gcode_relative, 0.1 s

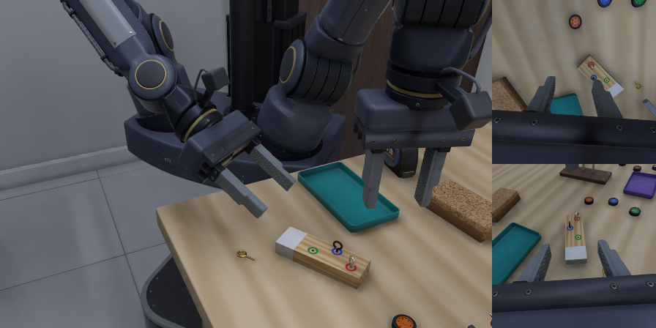R 400 259 81, 12 86 -50, 99 -14 0, 64. L 411 415 133, -1 0 -100, 50 -87 0, 51. Camera 867 448 432, -77 -37 -52, -44 90 0

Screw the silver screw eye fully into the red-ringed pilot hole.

M2
